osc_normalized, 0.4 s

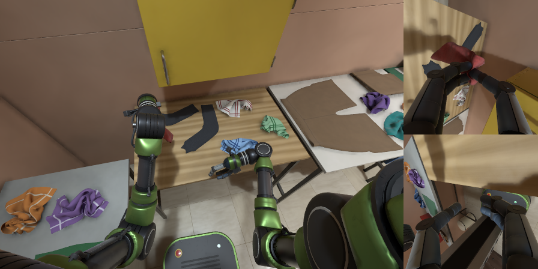R 411 -123 849, -6 67 -74, 6 -74 -67, 34, tips 0 -26 145, 12 25 147, -12 25 146. L 623 116 1099, 61 9 -79, 78 11 62, 0, tips 0 6 142, 12 -7 144, -12 -6 144. Base. Head -9 54. Camera 105 -12 1622, 57 -9 -82, -15 -99 0

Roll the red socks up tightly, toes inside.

[0.000, 0.000, 0.000, 0.000, 0.000, 0.000, 0.46, 0.000, 0.000, 0.000, 0.000, 0.000, 0.000, 0.000, 0.000, 0.000, 0.000, 0.000, 0.000, 0.000, 0.000, 0.000, 1.00, 0.000, 0.000, 0.000, 0.000, 0.000, 0.000, 0.000, 0.000, 0.000, 0.000, 0.000, 0.000, 0.000, 0.000]
